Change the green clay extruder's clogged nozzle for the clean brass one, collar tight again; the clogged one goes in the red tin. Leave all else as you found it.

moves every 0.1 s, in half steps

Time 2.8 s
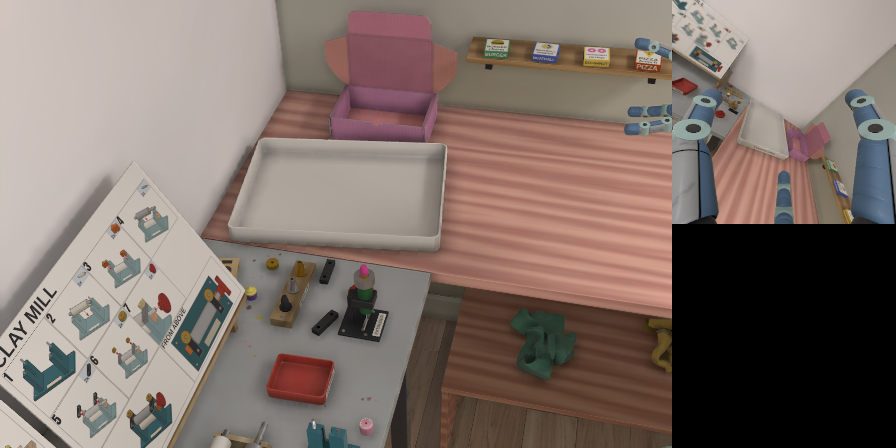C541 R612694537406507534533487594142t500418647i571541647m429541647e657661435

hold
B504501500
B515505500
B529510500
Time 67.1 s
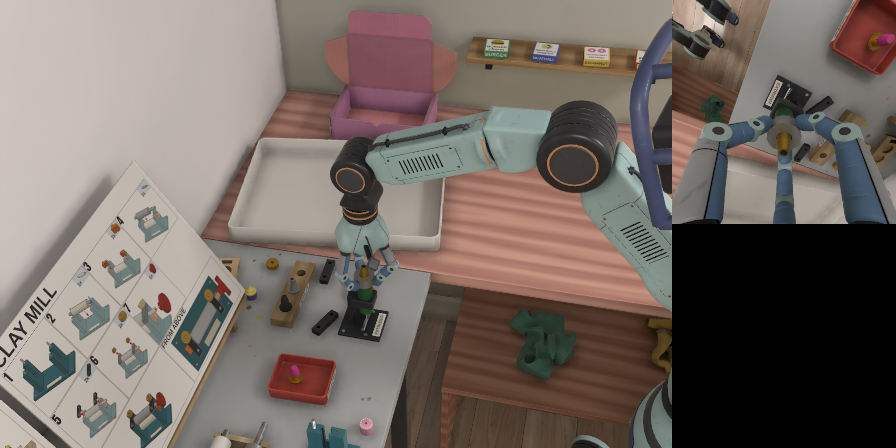C541 R497770517500600500410500544030t500477645i520511646m480513645e575681487

R500498503500610500500
R502498501500610500500
R502498501500610500500
R502498501500612500500
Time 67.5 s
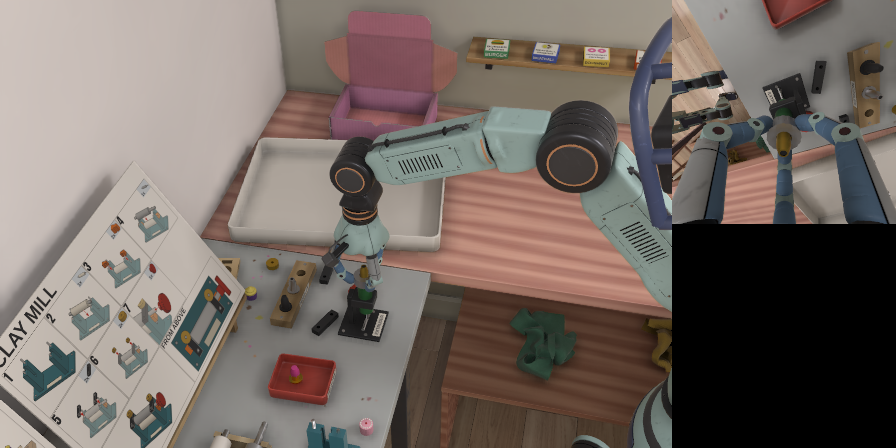C541 R497770517500600500472500596030t500477645i520511646m480513645e575681488

R502498501500612500500i461482470m534476472
R503498502500610500500
R503498502500608500500
R502498501500608500500
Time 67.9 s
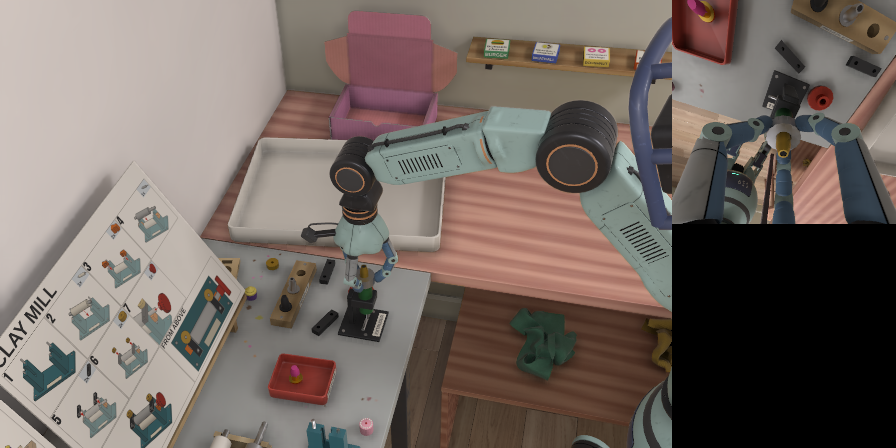C541 R497770518500600500553500585030t500477645i519511646m479512645e575681488

R503498500500610500500
R503498500500612500500
R503498500500608500500
R503498500500604500500t500522488i470485480m529482481
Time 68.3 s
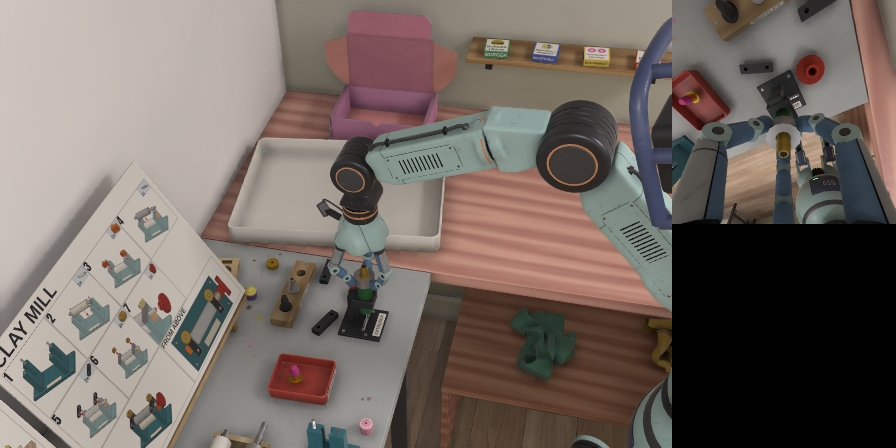C541 R497770518500600500598500517030t500477645i519512645m479512645e575681488

R501498498500572500500t500508497i488495495m511493495
R501498498500534500500t500499500i501500500m499500500
R500498500500506500500t500497500i502502500m497501500
R500500500500482500500t500496500i503503500m496502500
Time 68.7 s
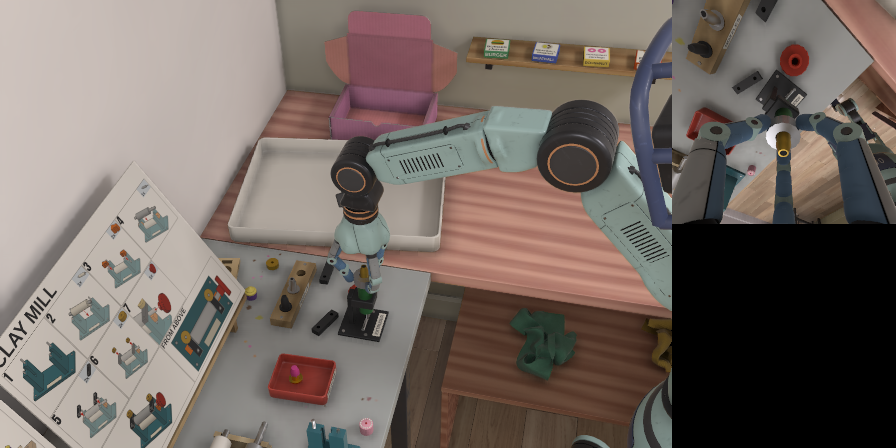C541 R498770518500600500599500483034t500475646i521512646m477513646e575681488

R500500500500444500500t500494500i507505500m495503500
R500500500500408500500t500494501m496503501
R500500500500394500500t500496501i505502501
R500500500500392500500
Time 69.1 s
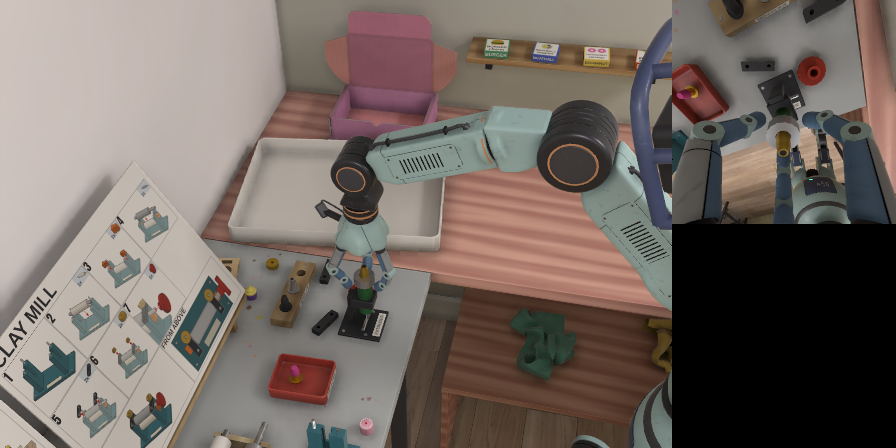C541 R497769518500600500591500542048t500468646i528517646m472516646e575681488

R500500500500390500500
R500500500500390500500
R500500500500390500500
R500500500502392501500
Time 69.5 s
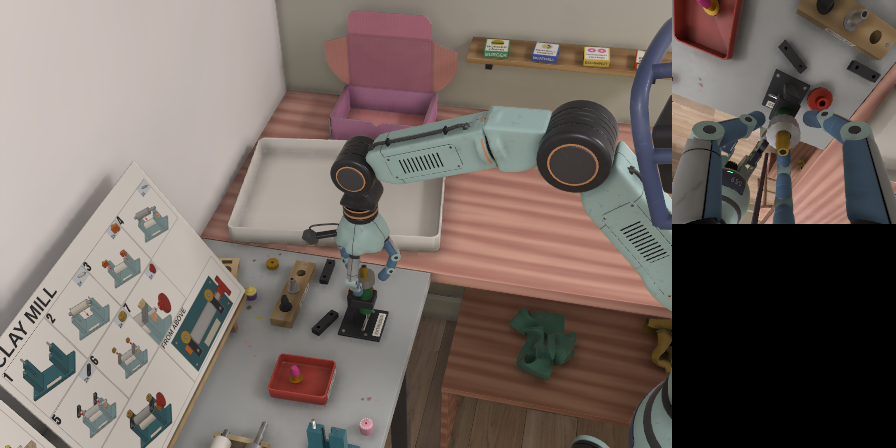C541 R497769518500600500529500596049t500467647i529517647m472516647e575681488

R500500500502392501500
R500500500501390498500
R500500500501390498500
R500500500500390500500
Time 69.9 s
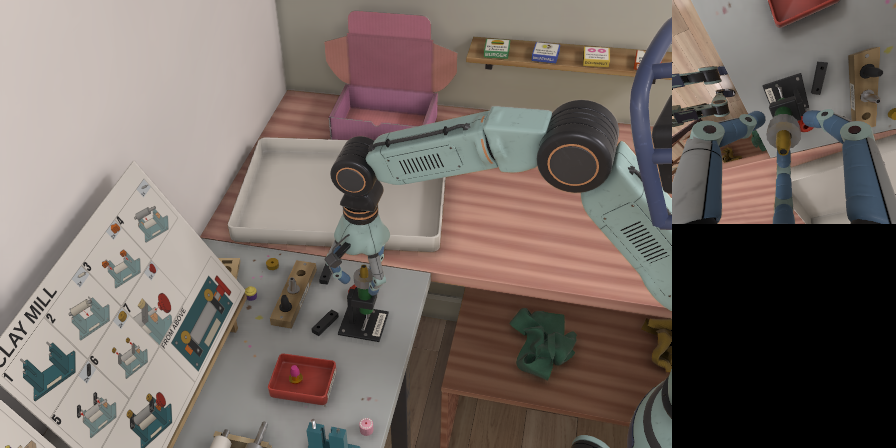C541 R497770518500600500448500585049t500467647i529517647m472516647e575681487

R500500500500392500500
R500500500500390500500
R500500500501392498500
R500500500501390498500
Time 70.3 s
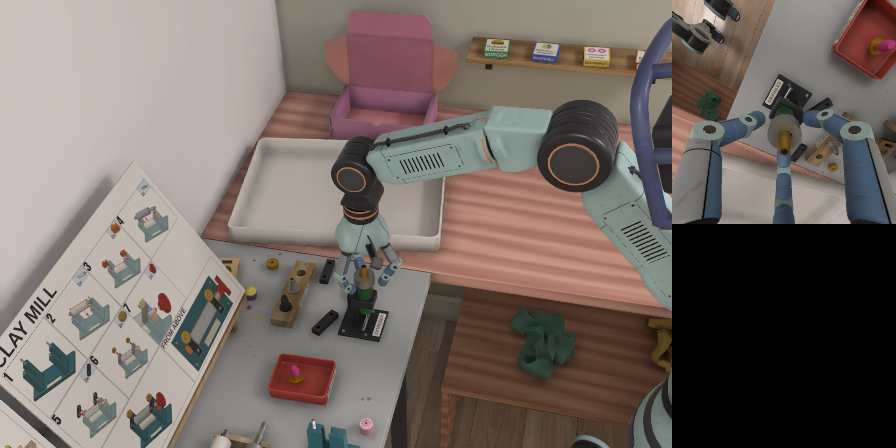C541 R498769518500600500402500519049t500467647i529517647m472516647e575681488

R500500500500390500500
R500500500500392500500
R500500500500390500500
R500500500500390500500
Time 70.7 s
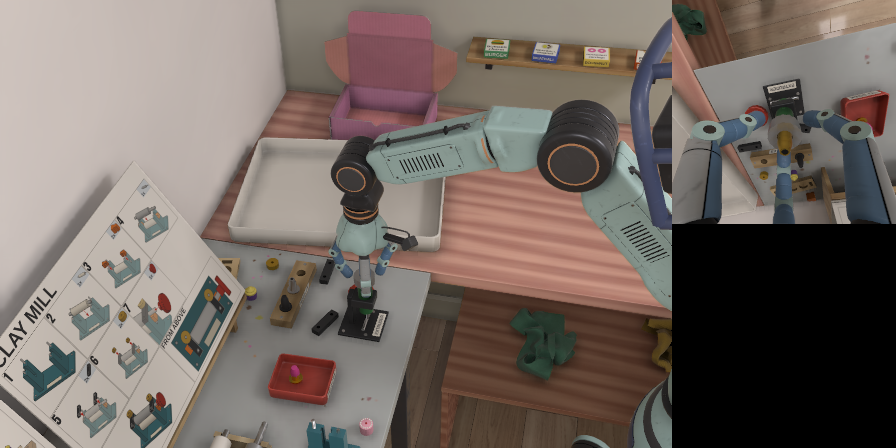C541 R498769518500600500420500440049t500467647i529517647m472516647e575681488

R500500500501390498500
R500500500503390500500
R500500500500390500500
R500500500500390500500
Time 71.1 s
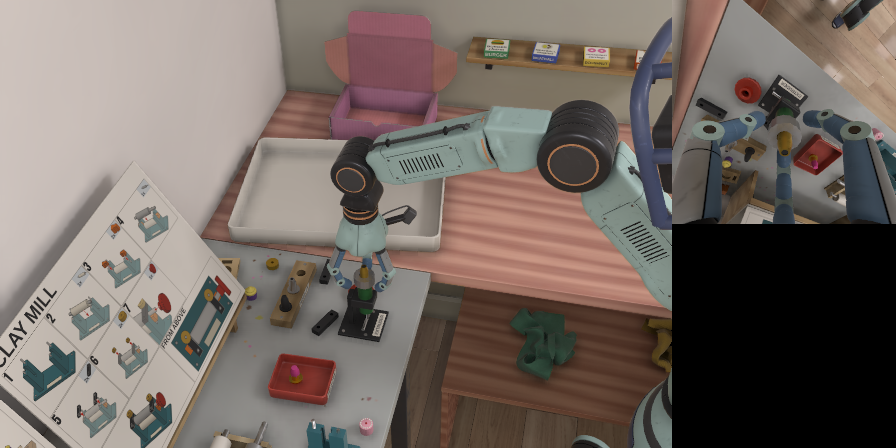C541 R498769518500600500491500400049t500467647i529517647m472516647e575681488

R500500500500390500500
R501500498500390500500t500505500i495497500m505498500
R500500500500390500500
R500500500502400501500t500505500i495497500m505498500
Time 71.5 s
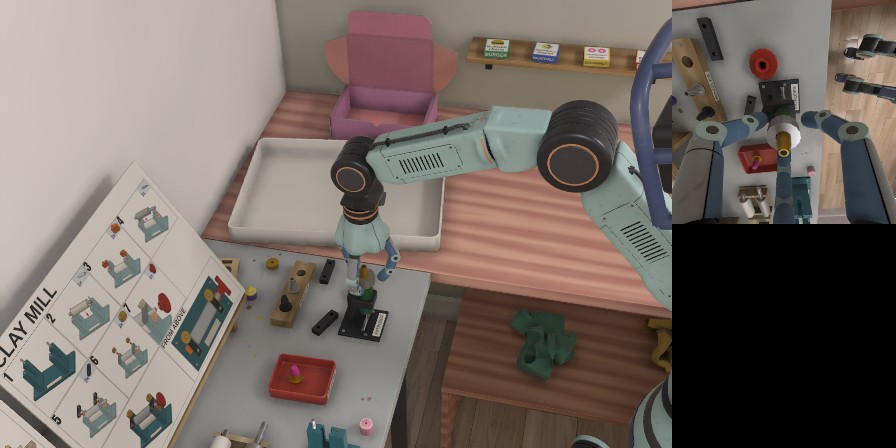C541 R498769518500600500560500420045t500470647i527515647m474515647e575681488

R500500500502436501500t500505500i495497500m504497500
R500500500500476500500t500505500i495497500m504497500
Rt500502500i495497500m505497500
Rt500506498i492496497m508496497
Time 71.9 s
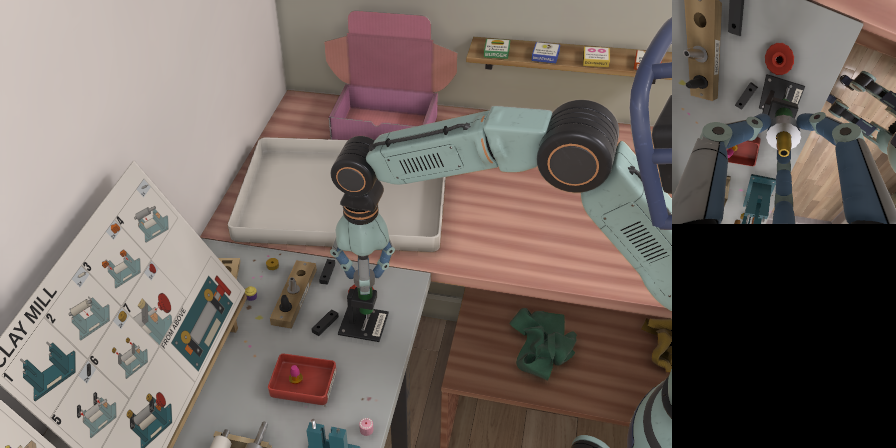C541 R498769518500600500586500449035t500474647i522512648m477513648e575681488

Rt500518492i477487487m524487487
Rt500530483i465480473m536479473
Rt500526486i468482478m532481478
R500500500t500523489i472484482m529483482
